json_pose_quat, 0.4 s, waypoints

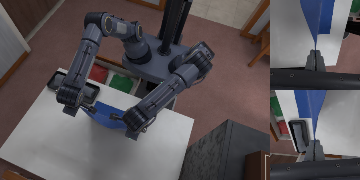R 563 -263 1123, -19 -20 -96, 98 -1 -19, 2. L 559 23 1117, -19 0 -98, -98 1 19, 2. Base. Camera 808 71 1940, -45 -13 -88, -36 93 5
{"right": {"position": [0.563, -0.263, 1.123], "rotation": [0.003, 0.696, 0.704, -0.139], "gripper": 0.002}, "left": {"position": [0.559, 0.023, 1.117], "rotation": [0.065, 0.701, -0.707, -0.067], "gripper": 0.002}, "base": [0.000, 0.000, 0.000]}

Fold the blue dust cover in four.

{"right": {"position": [0.571, -0.264, 1.116], "rotation": [0.009, 0.697, 0.704, -0.139], "gripper": 0.000}, "left": {"position": [0.568, 0.022, 1.110], "rotation": [0.066, 0.701, -0.707, -0.068], "gripper": 0.000}}
